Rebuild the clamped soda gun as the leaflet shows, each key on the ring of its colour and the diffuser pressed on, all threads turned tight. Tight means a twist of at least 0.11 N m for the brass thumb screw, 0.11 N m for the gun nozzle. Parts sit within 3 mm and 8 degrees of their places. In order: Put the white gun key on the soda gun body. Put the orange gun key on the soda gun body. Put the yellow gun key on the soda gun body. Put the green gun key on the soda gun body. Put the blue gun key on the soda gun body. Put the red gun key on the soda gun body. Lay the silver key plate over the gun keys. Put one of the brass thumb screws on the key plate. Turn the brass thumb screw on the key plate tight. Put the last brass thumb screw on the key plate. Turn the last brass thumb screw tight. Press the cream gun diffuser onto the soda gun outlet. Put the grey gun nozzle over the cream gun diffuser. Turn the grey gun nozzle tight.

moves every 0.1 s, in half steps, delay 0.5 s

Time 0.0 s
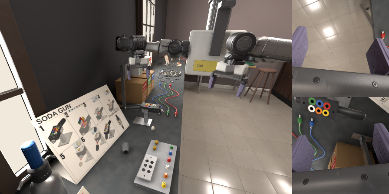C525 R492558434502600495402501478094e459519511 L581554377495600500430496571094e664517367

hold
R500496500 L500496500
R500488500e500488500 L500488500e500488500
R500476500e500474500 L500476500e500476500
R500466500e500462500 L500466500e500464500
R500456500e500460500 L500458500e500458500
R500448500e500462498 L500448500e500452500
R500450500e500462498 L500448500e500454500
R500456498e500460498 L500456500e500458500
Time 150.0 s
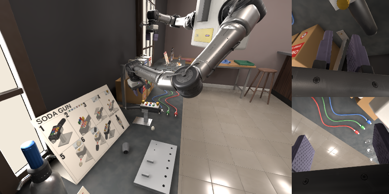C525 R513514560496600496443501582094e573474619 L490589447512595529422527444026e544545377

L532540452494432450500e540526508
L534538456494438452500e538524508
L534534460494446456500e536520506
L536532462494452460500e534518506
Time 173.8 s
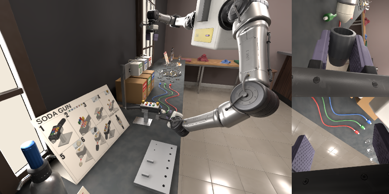C525 R513514560496600496443501582094e573474619 L540616432490522597541412524033e587548348

L476494510
L476492508
L482494506500500498500
L486494504
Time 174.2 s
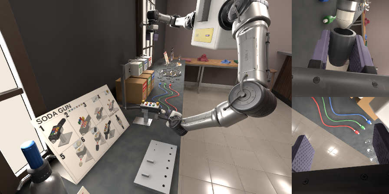C525 R513514560496600496443501582094e573474619 L539616432490522597540412524033e587548348

L488496504
L490496502498498502500
L494500502488494504500
L494500502476490506500
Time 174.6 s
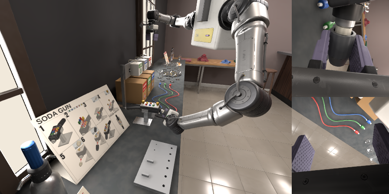C525 R513514560496600496443501582094e573474619 L535615434490522597540412524033e584549349

L494500500470488508500
L494500500470488508500
L494500500470488508500
L494500500470488508500
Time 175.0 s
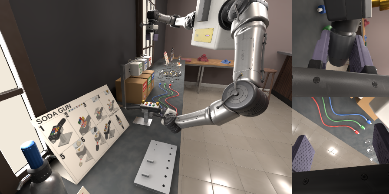C525 R513514560496600496443501582094e573474619 L533614435490523597540412525033e582549350

L494500502470488508500
L494500502470488508500
L494500502470488508500e412452506
L494500500470488508500
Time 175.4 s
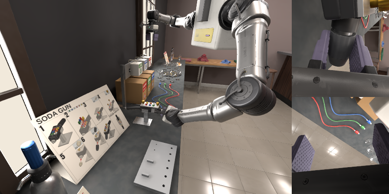C525 R513514560496600496443501582094e573474619 L532614435481542589542421546033e581544345

L494500500470488508500
L492500500470488508500
L492500500470488508500
L494500498472490508500e470500524
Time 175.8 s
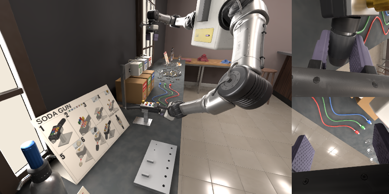C525 R513514560496600496443501582094e573474619 L532615434470559575541437566033e569535342

L498500498482494506500
L500502498e510510500
L504502498e514508496
L506504496e510506496
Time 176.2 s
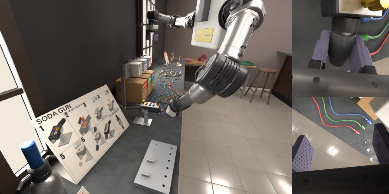C525 R513514560496600496443501582094e573474619 L532615434460572556538457582033e554528346

Le506504498
hold
hold
hold
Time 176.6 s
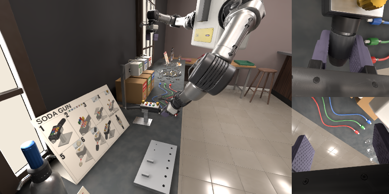C525 R513514560496600496443501582094e573474619 L532615434455578544536470589033e551529349

L502500498500500500500
hold
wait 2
L500500500
hold
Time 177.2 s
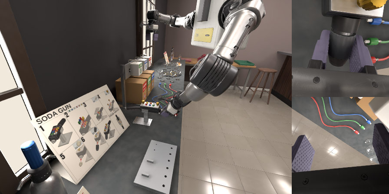C525 R513514560496600496443501582094e573474619 L532615434455578544536470589033e551529349

hold
hold
L500500500500500500511
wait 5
L500500500504500502500
L498500502518500510500
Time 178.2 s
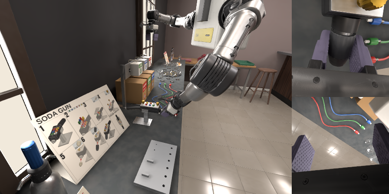C525 R513514560496600496443501582094e573474619 L532615434455578544536470589033e551529349

L498500502532498516500
L500500500534496518500
L500498500534496518500
L498498502534496516500
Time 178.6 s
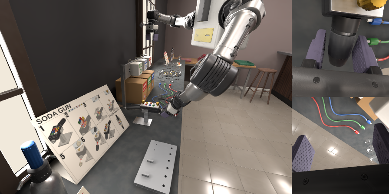C525 R513514560496600496443501582094e573474619 L532615434455578544536470589044e551529349

L500500500532496514500e568534502
L500498498532494514500
L498496502534492514500e516520512
L500498504536492512500
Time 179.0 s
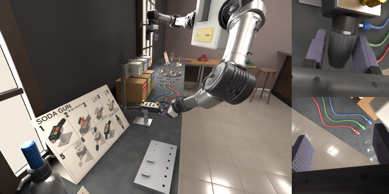C525 R513514560496600496443501582094e573474619 L531615434447563557538458582044e565535345

L496496504540490514500
L496494502556482516500
L498492502572476516500
L498492502576472512500
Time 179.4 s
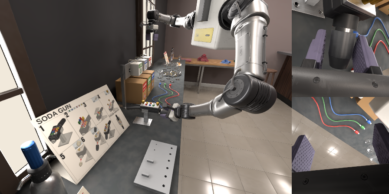C525 R513514560496600496443501582094e573474619 L531615434439541568541443571044e580542344

L496492498574468506500
L496494496568468500500
L496496496560470496500
L494498494550472494500
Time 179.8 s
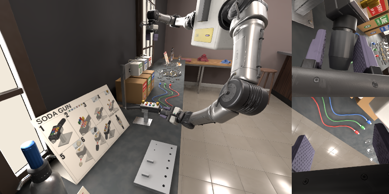C525 R513514560496600496443501582094e573474619 L530614434429511570542426553044e579548350

L496498494538478494485
L498500498520488496500
hold
hold
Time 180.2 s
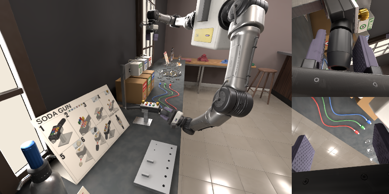C525 R513514560496600496443501582094e573474619 L530612434416473548538409515044e583560365

L500498500500500500500
hold
L500498500492496502493
L500498500458484512500
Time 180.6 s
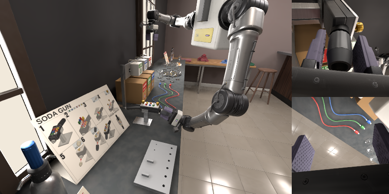C525 R513514560496600496443501582094e573474619 L529612434409466525534406494044e587564373

L500498500424472520500
L500498500412466524500e506500500
L500498500410466524500
L500500500408466524500
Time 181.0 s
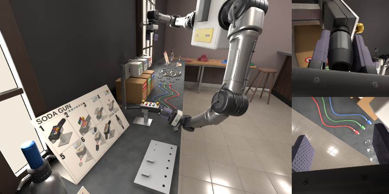C525 R513514560496600496443501582094e573474619 L529612434409466525534406494033e587564373

L498500500408466526500
L498500500408466524500
L498500500408464524500
L498500498408466526500
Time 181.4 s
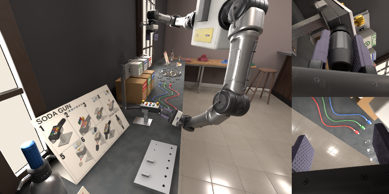C525 R513514560496600496443501582094e573474619 L529612434409466525542420543033e588565373

L498500498408466524500
L498500498408466524500
L498500498408466524500e508502504
L498500498408466524500
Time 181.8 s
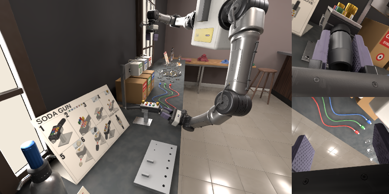C525 R513514560496600496443501582094e573474619 L529612434409466525534477591033e591565373

L498500498408466526500
L498500498408466524500
L498500496418468522500
L498498496450482514500
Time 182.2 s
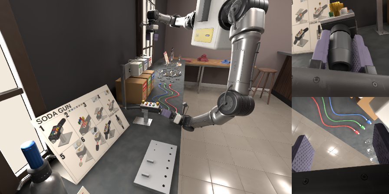C525 R513514560496600496443501582094e573474619 L529612434409466525507547588033e595566374

hold
L500498496498498500500
hold
hold
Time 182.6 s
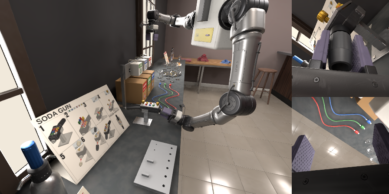C525 R513514560496600496443501582094e573474619 L528612434409466525476590535033e598566375

L500498496502500500511
hold
hold
hold
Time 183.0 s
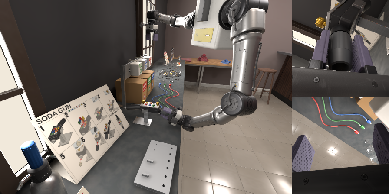C525 R513514560496600496443501582094e573474619 L528612434409466525468594512033e599567376

hold
L500500500
L500500502508504498500
L500500500542516488500
L500500498576528480500
L500500500590534476500
L498500502592534476500
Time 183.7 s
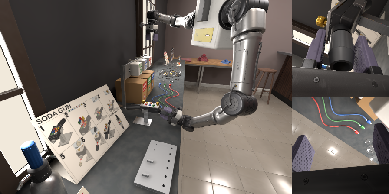C525 R513514560496600496443501582094e573474619 L528612434409466525468594513044e599567376

L500500500592534474500
L500500500590534474500
L500500498590534476500e478496494
L500500500592534476500
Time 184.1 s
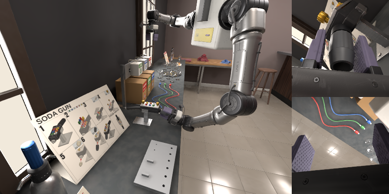C525 R513514560496600496443501582094e573474619 L528612434409466525479588544044e597566375

L500500502592534476500
L500500500592534476500
L500500500592534476500
L498500500592534476500
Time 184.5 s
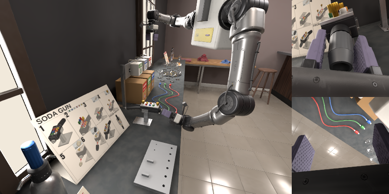C525 R513514560496600496443501582094e573474619 L528612434409466525511539591044e594566374

L500500502592536476500
L500500500590536474500
L500500498590534474500
L500500500582530478485
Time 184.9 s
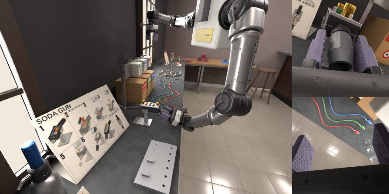C525 R513514560496600496443501582094e573474619 L528612434409466525536469588044e590565373

L500500502550518488500
L500500500516506496500
hold
L500500500
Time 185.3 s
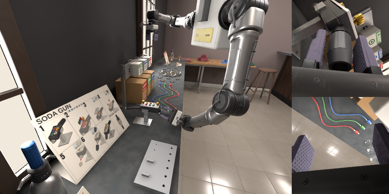C525 R513514560496600496443501582094e573474619 L528612434409466525541416535044e588564373

L500498502500500500500
L500498502492496502493
L500498502458484512500e498500500
L500498502424472520500
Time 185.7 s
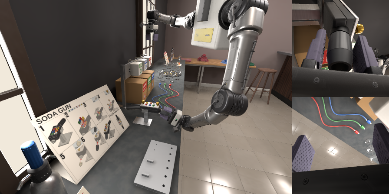C525 R513514560496600496443501582094e573474619 L528612434409466525534406494042e587564373

L500498502410466524500
L498500502410466524500
L498500500410466524500
L498500500408466524500
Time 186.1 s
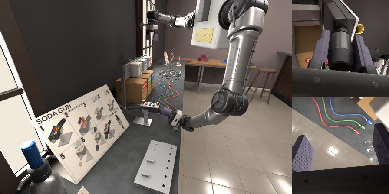C525 R513514560496600496443501582094e573474619 L528612434409466525534406497033e587564373

L498500500408466524500
L498500500408466524500
L498500500408466524500e508502502
L498500500408466524500
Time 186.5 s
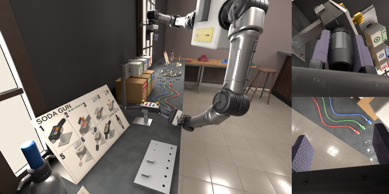C525 R513514560496600496443501582094e573474619 L528612434409466525542431559033e588565373

L498500498408466524500
L498500498408466524500
L498500498408464524500
L498500496406464526500
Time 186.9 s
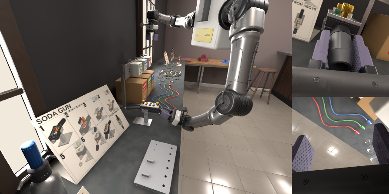C525 R513514560496600496443501582094e573474619 L528611434409466525528495596033e592565374

L498500496404464526500
L498500496414468522504
L498500496448480514500
L500498498
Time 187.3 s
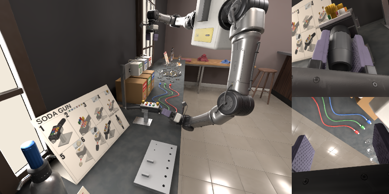C525 R513514560496600496443501582094e573474619 L528611434409466525499561579033e595566374

hold
hold
hold
L500498500498500500500
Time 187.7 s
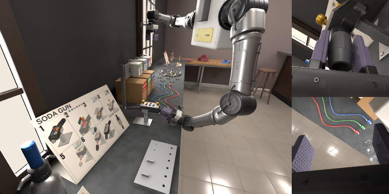C525 R513514560496600496443501582094e573474619 L528612434409466525471593522034e598567376

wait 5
L500496500
hold
hold
L500496500490498502500e496498494
L500496500484494504500
L500496498488496504500
hold
hold
